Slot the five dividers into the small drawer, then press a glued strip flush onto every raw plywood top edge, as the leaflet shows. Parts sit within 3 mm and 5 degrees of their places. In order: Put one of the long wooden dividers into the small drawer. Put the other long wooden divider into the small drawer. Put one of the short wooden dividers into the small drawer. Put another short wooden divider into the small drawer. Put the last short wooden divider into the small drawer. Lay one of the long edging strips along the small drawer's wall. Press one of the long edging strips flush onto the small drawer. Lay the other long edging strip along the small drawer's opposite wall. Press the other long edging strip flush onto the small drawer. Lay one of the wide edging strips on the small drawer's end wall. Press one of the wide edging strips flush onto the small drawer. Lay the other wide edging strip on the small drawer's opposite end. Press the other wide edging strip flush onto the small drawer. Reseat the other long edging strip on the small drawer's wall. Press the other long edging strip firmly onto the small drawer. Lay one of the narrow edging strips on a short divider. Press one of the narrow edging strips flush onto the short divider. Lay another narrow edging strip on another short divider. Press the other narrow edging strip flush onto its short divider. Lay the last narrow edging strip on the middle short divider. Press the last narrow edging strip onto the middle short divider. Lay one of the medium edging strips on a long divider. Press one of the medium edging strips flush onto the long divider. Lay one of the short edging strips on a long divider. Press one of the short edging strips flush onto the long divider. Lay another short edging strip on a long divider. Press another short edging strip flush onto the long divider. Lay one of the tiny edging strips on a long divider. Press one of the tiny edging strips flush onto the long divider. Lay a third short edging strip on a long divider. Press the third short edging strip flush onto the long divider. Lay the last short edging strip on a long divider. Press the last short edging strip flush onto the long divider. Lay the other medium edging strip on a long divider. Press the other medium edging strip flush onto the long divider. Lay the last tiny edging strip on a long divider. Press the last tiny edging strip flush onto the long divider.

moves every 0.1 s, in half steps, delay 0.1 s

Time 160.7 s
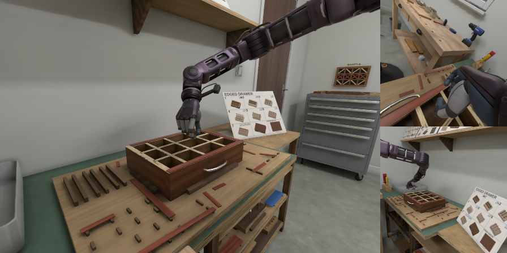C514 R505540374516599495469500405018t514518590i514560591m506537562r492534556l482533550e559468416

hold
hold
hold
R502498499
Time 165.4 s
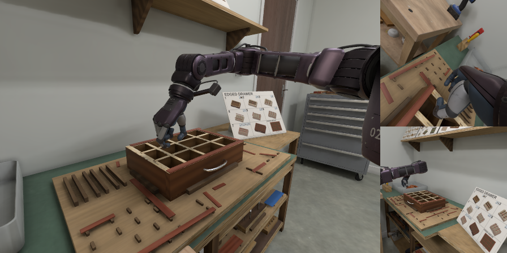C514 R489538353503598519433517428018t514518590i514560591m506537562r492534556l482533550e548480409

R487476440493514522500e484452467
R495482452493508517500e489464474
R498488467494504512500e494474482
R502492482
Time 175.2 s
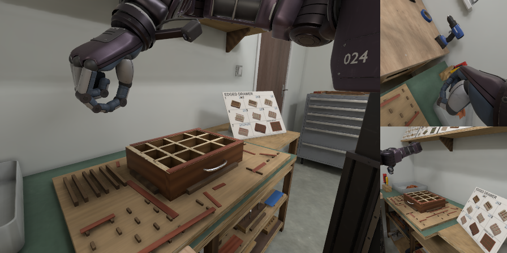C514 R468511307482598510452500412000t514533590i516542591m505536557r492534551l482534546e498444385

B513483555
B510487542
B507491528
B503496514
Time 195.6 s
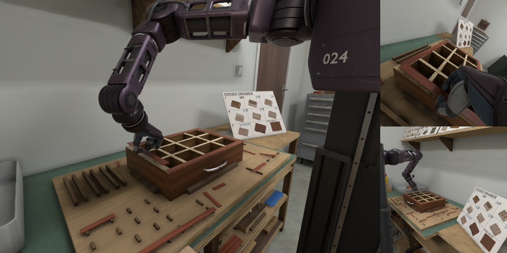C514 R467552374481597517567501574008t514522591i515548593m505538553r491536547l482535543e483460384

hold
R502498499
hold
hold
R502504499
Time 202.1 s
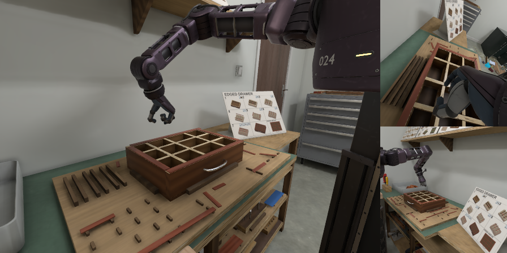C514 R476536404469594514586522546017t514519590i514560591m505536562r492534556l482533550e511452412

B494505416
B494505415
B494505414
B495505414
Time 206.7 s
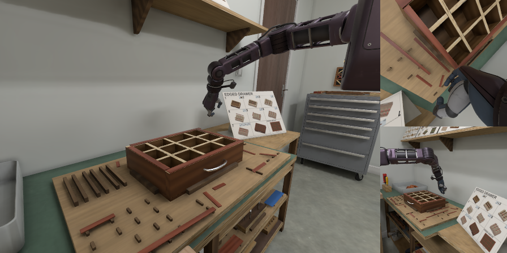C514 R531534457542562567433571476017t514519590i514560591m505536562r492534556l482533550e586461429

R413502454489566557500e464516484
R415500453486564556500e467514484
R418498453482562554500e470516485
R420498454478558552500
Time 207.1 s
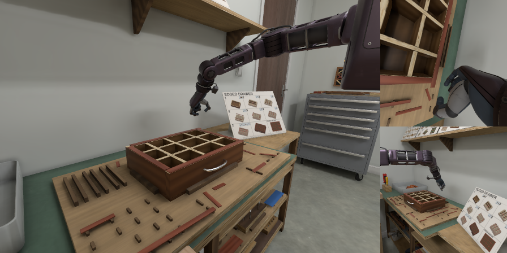C514 R511535447537584539407534516017t514519590i514560591m505536562r492534556l482533550e577465424

R424496456475554547500
R431492458474550543500e476512483
R437492459475546540500e476506483
R443490462477542536500
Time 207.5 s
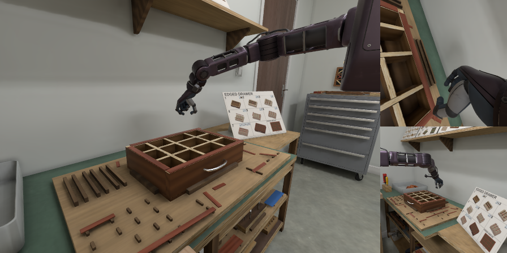C514 R497535439520597515411512543017t514519590i514560591m505536562r492534556l482533550e573468422

R448492465477538533500
R456490472480532527500
R465492476482526523500
R472492478484520519500
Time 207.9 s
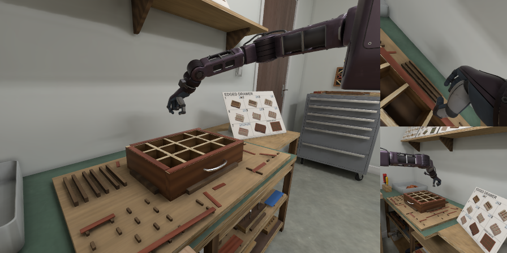C514 R486534432499600497424502565017t514519590i514560591m505536562r492534556l482533550e570471419

R478494483489516515500e494504495
R486496490493510510500e492500496
R493496493496506505500e498494497
Re499498498
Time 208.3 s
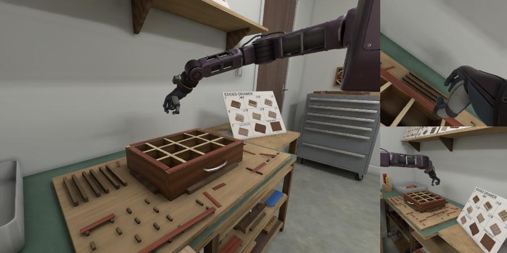C514 R481533428488599489432500573017t514519590i514560591m505536562r492534556l482533550e568472418

hold
hold
hold
hold
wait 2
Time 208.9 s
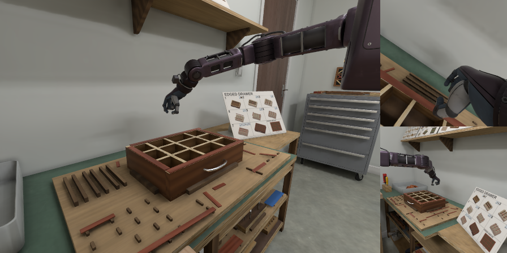C514 R480532428487598488432500574017t514519590i514560591m505536562r492534556l482533550e568472418

R502498496
hold
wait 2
R499518498
R499540498
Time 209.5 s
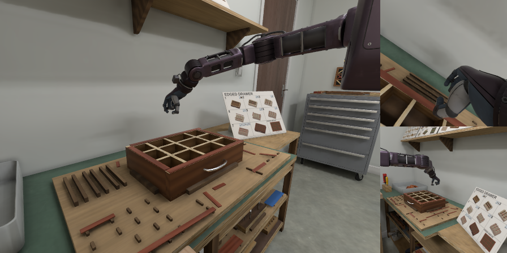C514 R480532428487598488432500574017t514519590i514560591m505536562r492534556l482533550e568472418

R499566496
R499578496
R500570497
R499550498
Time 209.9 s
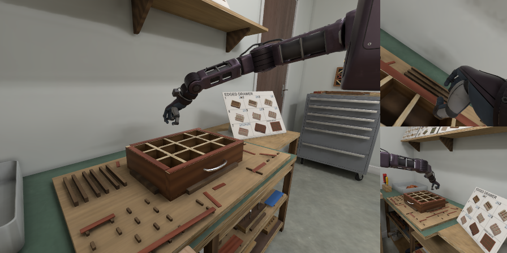C514 R480546428487598488432500574017t514519590i514560591m505536562r492534556l482533550e567479415

R499524498
hold
hold
hold
hold
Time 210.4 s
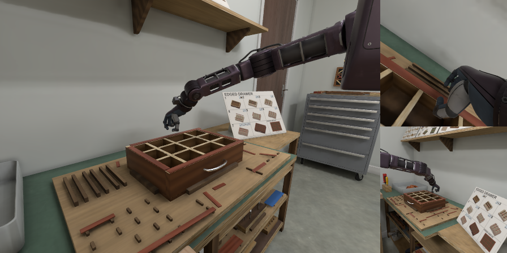C514 R480551428487598488432500574017t514519590i514560591m505536562r492534556l482533550e566484413

R502510496500498500500
R501522494e497508492
R501528494
R500524497
R502518499
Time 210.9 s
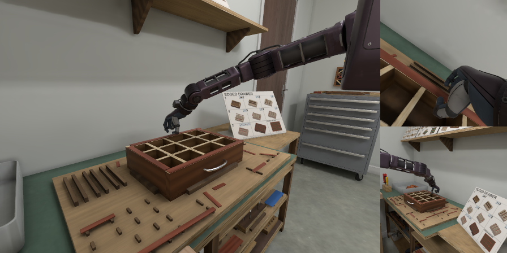C514 R480554428487598488432500573017t514519590i514560591m505536562r492534556l482533550e565485412

R502510499
hold
hold
hold
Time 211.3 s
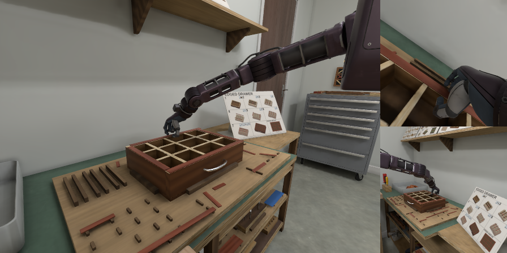C514 R481557428487598488432500573017t514519590i514560591m505536562r492534556l482533550e565487411

Rt500504500i500495500
hold
Rt500504500
Rt500503500i500495500
Ri500495500
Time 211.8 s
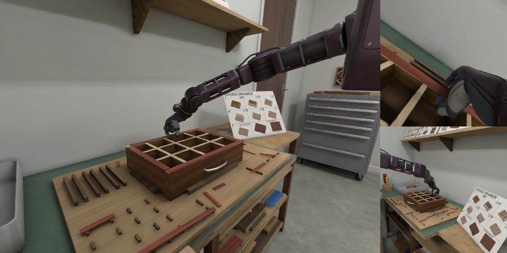C514 R480557428487598488432500573011t514523590i514555592m505536562r492534556l482533550e565487411

Rt500498500i501495500
Rt500499500i500498499
Rt501506498i502493496m500500498r500500498l500500498
Rt501513495i502488493m500500497
Rt502515493i503486491r500500497l501500498
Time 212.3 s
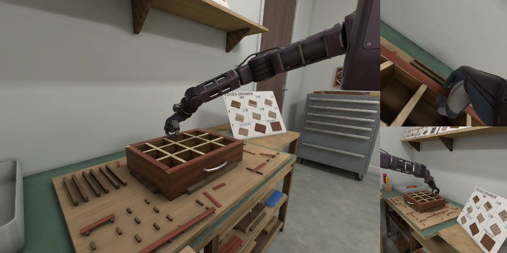C514 R480557428487598488432500573008t514524590i515552591m505536562r492534555l482533550e565487411

Rm500500497l501501498
Rt502515493i504483491m500500497r500500498
Rr500500498l500500498
Ri504483490m500500497r500500498l500500498
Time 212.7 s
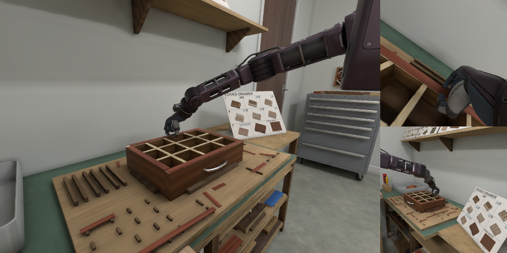C514 R480557428487598488432500573006t514526590i515552592m505536557r492534552l482534547e565487411

R500500497500498500500t502515492r500500498
R500500497500492500500
R500500497500488500500m500500498r500500498l500501498
R500498497500486500500
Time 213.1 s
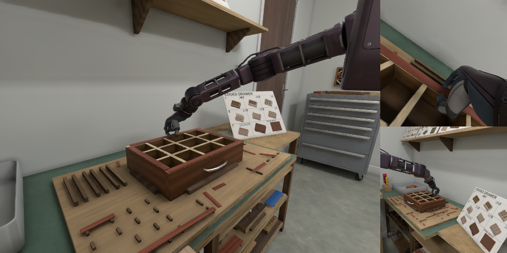C514 R480557428488598487429500571006t515526590i515552592m505536555r492533550l482534545e565487411

R500498497500486500500
R500498497500488500500m500501499r500501499l500501499
R499498496503490500500
hold
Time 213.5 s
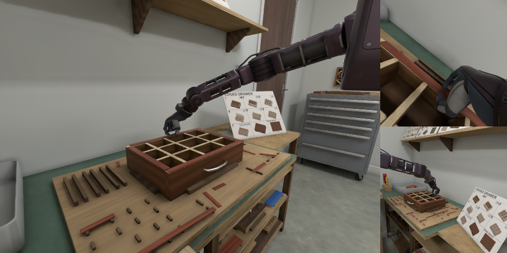C514 R480557428489598486424500565006t516526591i515552592m506537553r492534548l482535544e566487412

R499498496500498500500
Rr500501499
hold
hold
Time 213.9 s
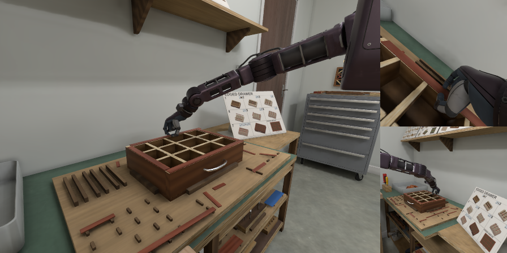C514 R480557428489598486423500563006t516525591i515551592m505537553r492535548l482535543e566487412

R499498496501496502500
R499498496501492502500
R499498496500490500500
R499496496502490499500
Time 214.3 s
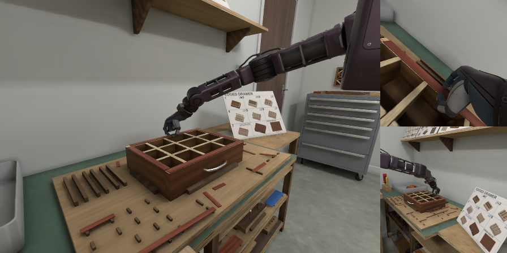C514 R481557428489598486420500560006t517525591i515552592m505537553r492535547l482535543e566488412

R499496496502492499500
Rt498515491r499501500
hold
hold
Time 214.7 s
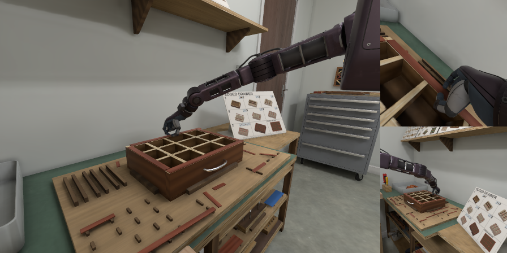C514 R480557428490599486419500558007t517525591i515552592m505537553r491536547l482535543e566488412

Rt497512493i503486491
R501498494t496510494i502488493
Rt496508495i502490494
Rt496507496i502491495
R501496494t496506497
R499494496t496505497i502492496
R499494496500502500500
R500492497501508502500
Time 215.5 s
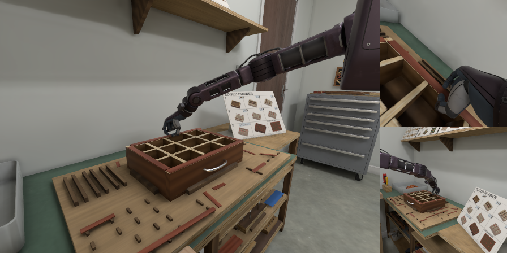C514 R480556428490599486418500558007t514525591i515552592m505537553r491536547l482535543e566488412

R502492496501516502500t499504498i501494497
R502492499500522500500
R502492499500524500500
R500492497500522500500e493488497
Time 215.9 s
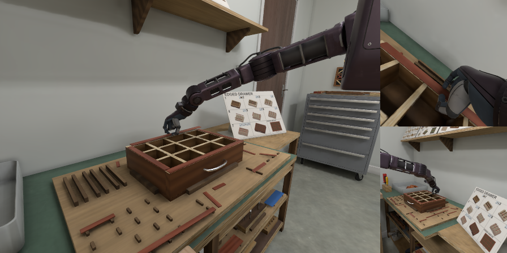C514 R480555428488598487427500569007t513525591i516551591m505537553r491536547l482535543e566486412

R500490497500514500500i500495498
R500486497
hold
hold
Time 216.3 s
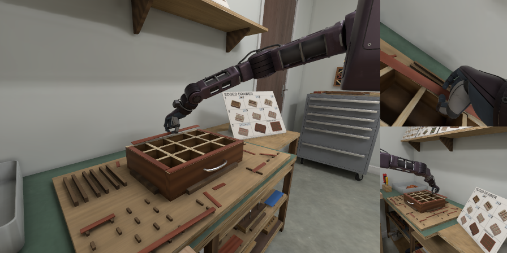C514 R480553428487598488432500573006t512525591i515550591m505537553r491536547l482535543e565484413

R500498497
hold
hold
hold
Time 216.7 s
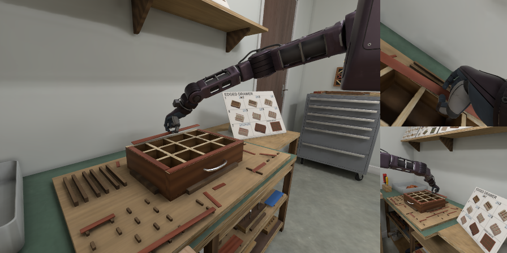C514 R480553428487598488432500573006t512525591i515550591m505537553r491536547l482535543e565484413

R495492493500504500500t502504497i500497499
R489488491500506500500
R482496486500508500500
R482510486500508500500
R488512486
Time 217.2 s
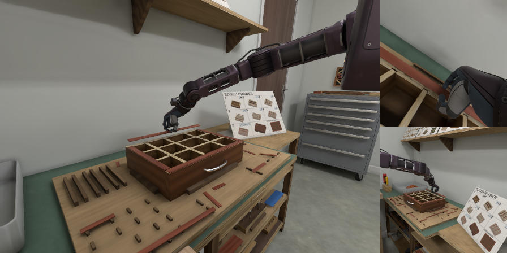C514 R479552427487598488434500575006t513525590i515550591m505537553r491536547l482535543e563484411

hold
hold
hold
hold
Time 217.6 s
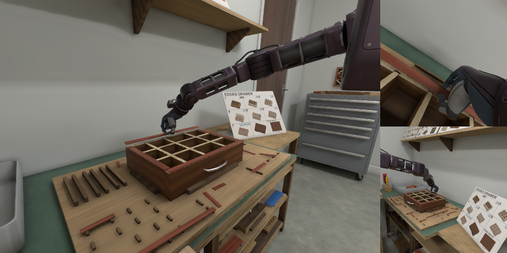C514 R477554425486598488436500577006t513525590i515551591m505537553r491536547l482535543e561486408

hold
R500502497500498500500
R502504499501496502500
R502504499
R502500499500498500500
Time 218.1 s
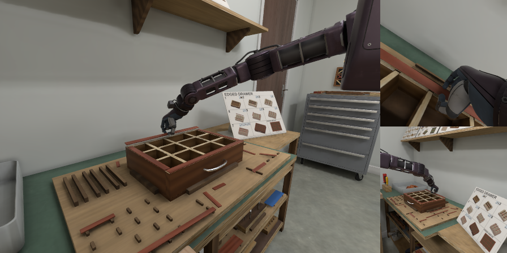C514 R477554425486598488435500576006t513525590i515551591m505537553r491536547l482535543e562486409

hold
hold
hold
R500504497
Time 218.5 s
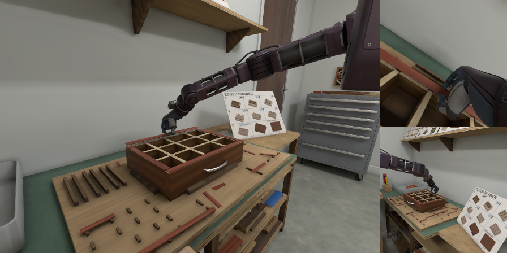C514 R477554425486598488434500575006t513525590i515551591m505537553r491536547l482535543e562486409

R499508496t502504497
R499508496
R500506497
R500506497
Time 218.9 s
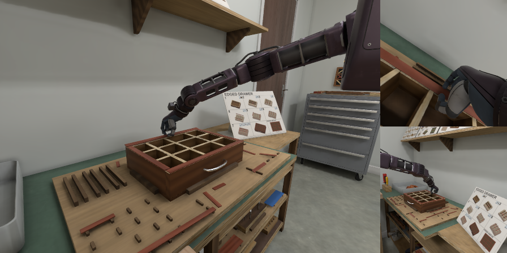C514 R477556425486598488434500575006t514525590i515551591m505537553r491536547l482535543e561487408

R500506497
R500508497
R502508499
hold
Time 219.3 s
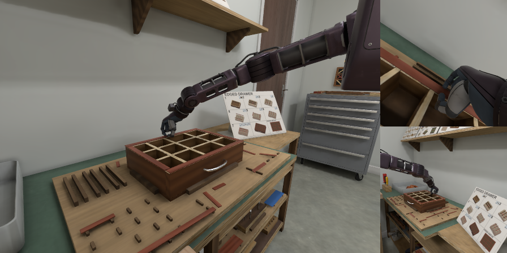C514 R477557425486598488434500575006t515526589i515552592m505537553r491536547l482535543e561488407

R500504500t500502499i501496499
R500502500t500501500i500499500
R500500497t500499500i500501500
R500498497t499497500i499503500
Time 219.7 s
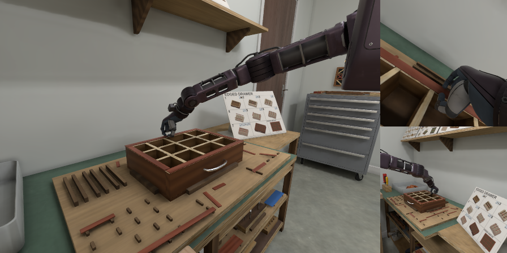C514 R477557425486598488434500575007t515526589i515553592m505537553r491536547l482535543e561488407

R502496499t499494500i499505500
R507488495t499492502i499508500m500499504r500500501l500498502
R514482488t499496501i499506500m500499506r500498505l500499502
R522486482t500498501m500499507r500499504l501498504
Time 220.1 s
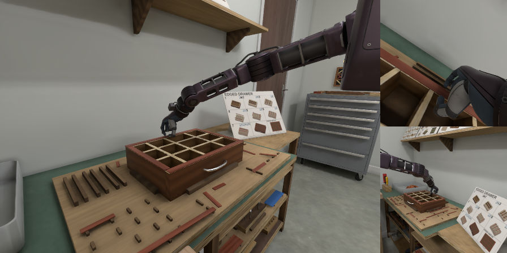C514 R477555424486598488434500575016t514519590i514559592m505537555r491536548l481534544e562487408

R524492483m500500505
R516502488499498498500m500500504r500500502l500500501
R508508494l500500501
R501514494r500500502l500500501
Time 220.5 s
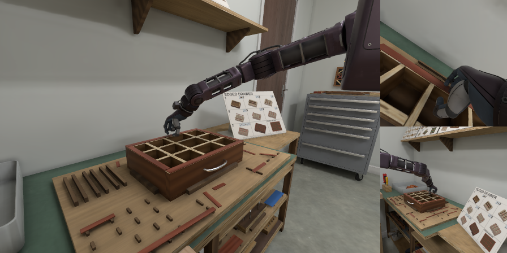C514 R481555422487598488434501575018t514518590i514561592m505536562r491535552l482533547e566485413

R499512496
R500512497r500500502l500500501
Ri500500501l500500501e492500496
Rl500500501
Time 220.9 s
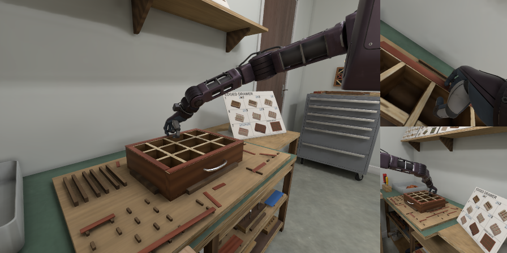C514 R481556422486598488433500575017t514518590i514560590m505536562r491535554l482533548e565486412

Rl501500501
R501510494r500499501
Ri500501503l501500501
hold
R506502498499498498500t500502500i500500502
R514488500499492498500t500504499i500498500m500500499r500500498l500500499
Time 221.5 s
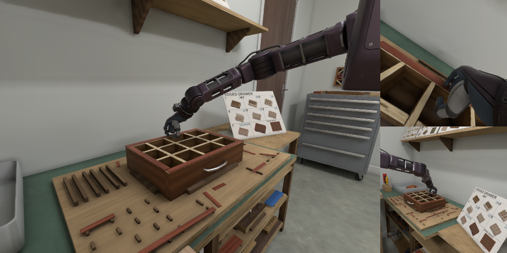C514 R481556422486598488434500575017t514518591i514560590m505536562r491534556l482533550e565485412

R535480507499480498500t500506498i500496499m500500497l500500498
R557474518500464500500t500505499i500495499r500500497
R579480525500450500500m500500497l501500498
R591488528500442500500t500498501i500501501m500500502r500500502l500500502e583462559
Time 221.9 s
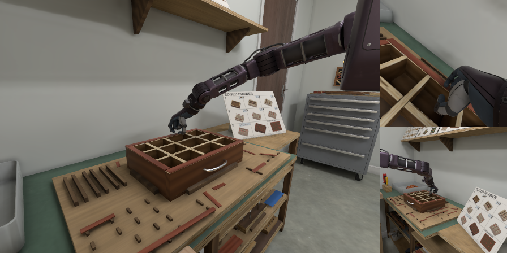C514 R491552425490598486419500558009t514524589i515555590m505536559r491534553l482533548e576481422

R591496528500440500500m500500503r500500502l500500501
R586498527500442500500
R582500525500446500500i500501501r500500501l500500501
R585498526500446500500
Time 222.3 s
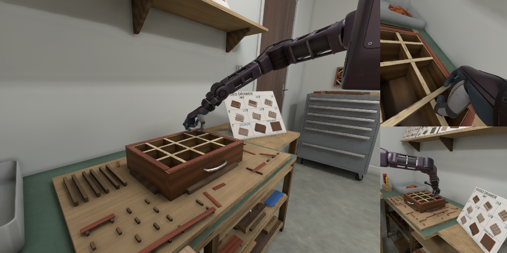C514 R507552430496598483404500527012t514522590i514557591m505536562r491533555l482533549e587475429

R590500527499442498500
R594498529500438500500
R593498527501436502500
R593500527501436502500
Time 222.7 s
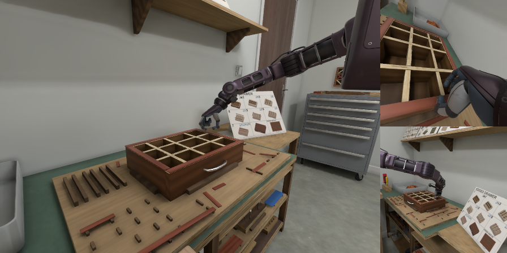C514 R528552437503598483402500482013t514522590i514558592m505536562r491533556l482533550e607484432

R593504527500436500500
R593516527500438500500
R589534528502440499500
R569562522502452499500
